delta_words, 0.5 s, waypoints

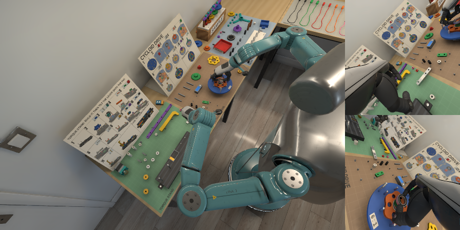R 172 847 668, 0 100 0, -99 0 11, 16, tips 17 25 107, 18 67 108, 6 45 63. L -14 792 392, 0 100 0, 62 0 -78, 22, tips 17 -21 107, 17 -72 108, 6 -43 75. Base. Camera 916, -11 87 47, 99 13 0

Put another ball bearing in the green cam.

R left 1 down 9 tipleft 1 close 15t500504498i501494498m500500500 L right 0 close 1t499500500i500500500m500500499 B500500500
